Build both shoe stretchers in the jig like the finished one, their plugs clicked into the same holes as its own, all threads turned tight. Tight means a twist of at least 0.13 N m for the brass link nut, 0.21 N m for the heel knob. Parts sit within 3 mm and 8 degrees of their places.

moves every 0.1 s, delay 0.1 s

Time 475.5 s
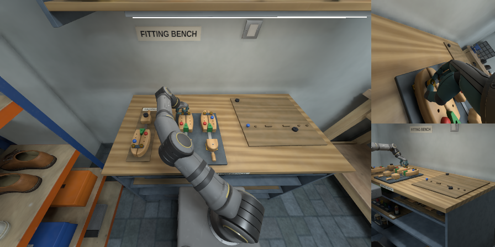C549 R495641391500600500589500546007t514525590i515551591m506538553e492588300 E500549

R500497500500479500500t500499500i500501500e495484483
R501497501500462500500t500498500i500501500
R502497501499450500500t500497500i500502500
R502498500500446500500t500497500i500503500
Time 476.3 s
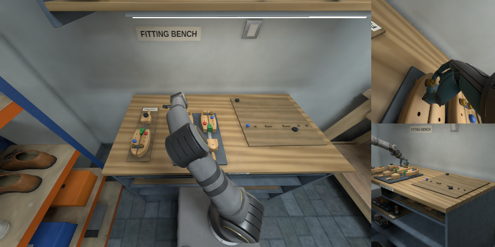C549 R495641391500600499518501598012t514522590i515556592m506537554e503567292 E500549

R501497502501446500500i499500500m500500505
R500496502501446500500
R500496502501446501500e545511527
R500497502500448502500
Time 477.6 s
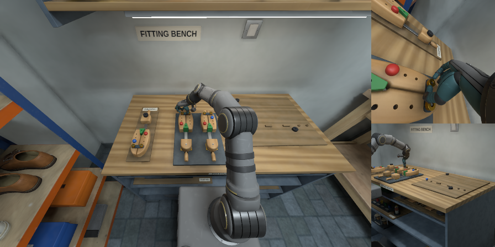C549 R494641391500600500411500545011t515523590i514556592m506537562e535569310 E500549

R501500500500502500500t500499500i501495500
R500500500500503500500t500499499i500499499
R501500500500508500500t500502499i500497498m500500499
R501500500500526500500t501506498i501495497m500500497
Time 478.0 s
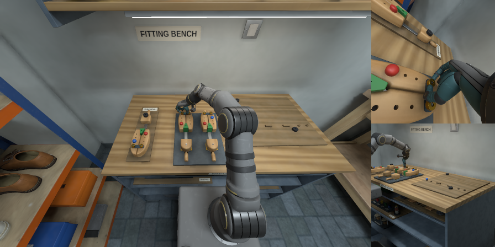C549 R494641391500600500412500547008t514523590i515552592m506537562e535569310 E500549

R502500500500545500500t501507498
R501500499500557500500i501495498m500500497
R501500499500561500500i501494498m500500497
R501500499500561500500
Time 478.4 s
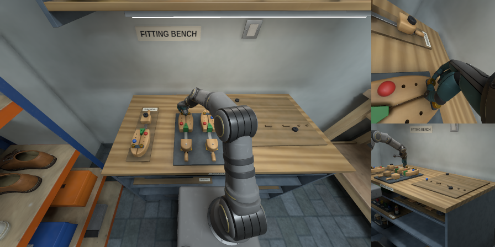C549 R494642391500600499442501581006t514526590i515551591m506537559e528563303 E500549

R501499499501559500500m500500497
R500498500502543499500
R500497500502523499500
Rm500500498
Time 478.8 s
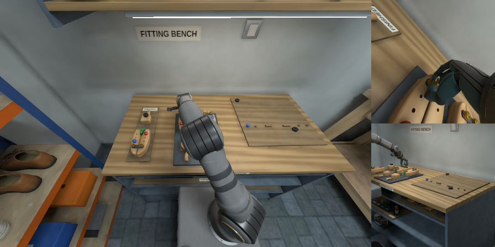C549 R495641391499600499508501600006t514526590i516551592m506537556e507565293 E500549

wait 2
Rm500501498
hold
R501498501
hold
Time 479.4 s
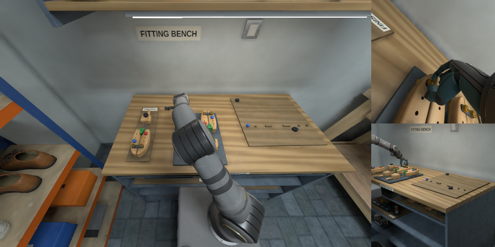C549 R495641391500600500514500599006t513525590i516551592m506538553e504566292 E500549

hold
R501498500t503506497
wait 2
R501497500500499500500t502504499i500496498
R501496500499495500500t500501500i500499500
R501497500499478500500t500499500i500501500
R500499500499459500500t499498500i500502500
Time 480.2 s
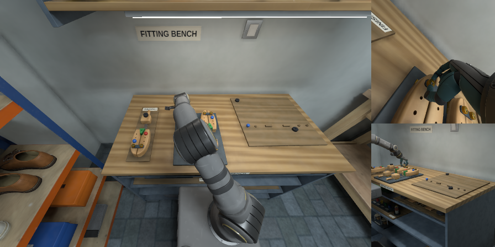C549 R495640391500600500510500600007t514525591i515551592m506538553e505565292 E500549

R501499500500446500500t499497500i500503500e563487524
R500497501500442500500t499497500i500503500
R499496501500441501500t500498500i500503500
R499497501500443502500t501500500i500503500m500500502
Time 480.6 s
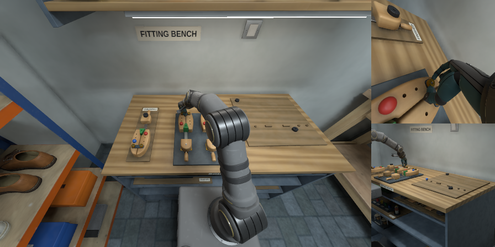C549 R494640391502600499448502585012t513522591i515554593m506538553e524561299 E500549

R500500500500454502500i499502499m500499505
R501503500500469502500m500498506
R500504499500484501500m500499506
Rm500500505
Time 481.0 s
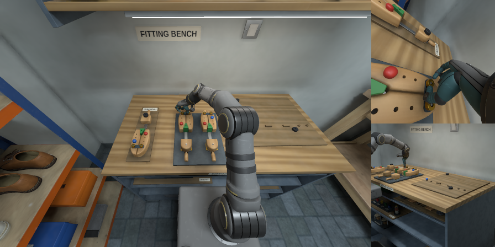C549 R494641391500600500412500547012t514522591i515557592m506536558e535568309 E500549

R500500499
hold
Rt501500500
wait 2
R500500500
R500501500
hold
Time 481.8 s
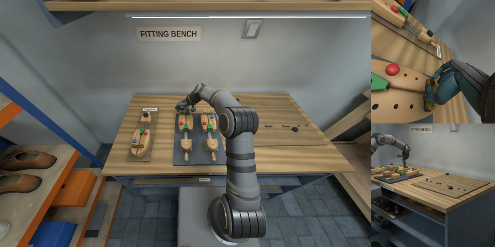C549 R494641391500600500411500545012t514522591i514557592m506536562e536569310 E500549

hold
hold
Rt500503500i500497500
Rt500505500i500495500
R500499500500501500500
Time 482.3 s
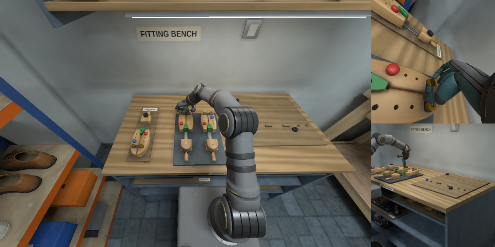C549 R494641391500600500411500545010t515523591i514555592m506536562e535569310 E500549

R500499500500502500500t500498500i501495500
Ri501495500
R500499500500503500500t500502498i500497498
R501499500500508500500t501511495i502491494m500500498
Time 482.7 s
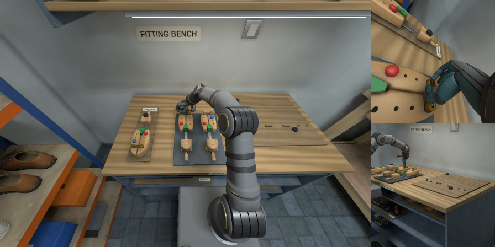C549 R494641391500600500412500547008t514523591i515550592m506536562e535569310 E500549

R502499500500513500500t501515493i502488492m500500497
R501499500500516501500t501509497i502493496
R501499500500517500500t501510496i500491495m500500497
R500499499500517500500t502511495i500489494
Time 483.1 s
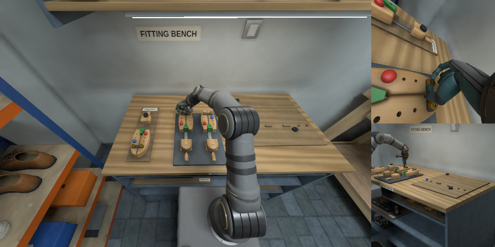C549 R494641391500600500420500560005t514525590i517550591m506536559e534566307 E500549

R501499500500517500500t502508497i500492496m500500497
R501499500500517500500t503510495i501490495
R500499500500517500500t503512494i500488493m500500497
R501499500500518500500t503514493i501487492
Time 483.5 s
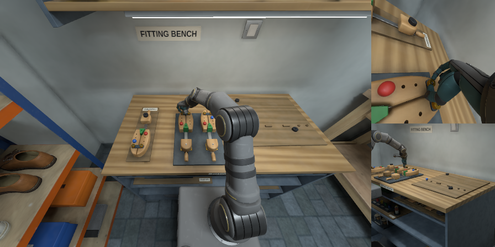C549 R494641391500600500435500576005t513525590i516550591m506537556e531563304 E500549

R501499500500518500500t504516492i502485491m500500498
R501500500500518500500t504518490i502483489m500501498
R500500500500517500500t504519489i501483488
R501500500500517500500t505519489
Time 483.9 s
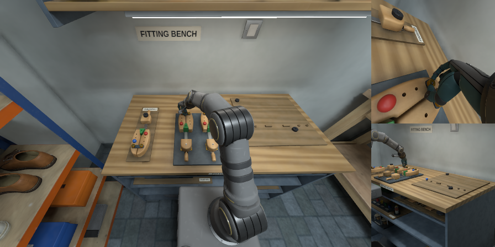C549 R494641391500600500454500589005t513525590i516550592m506537553e526561301 E500549

R501500500500516500500i503483488
R501500500500511499500
hold
R501500500500502500500
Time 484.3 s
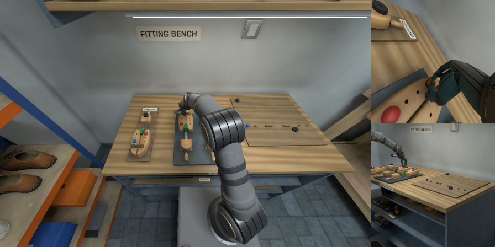C549 R494641391500600500469500595005t512526591i515550592m506538553e521561298 E500549

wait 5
R502500500
hold
hold
hold
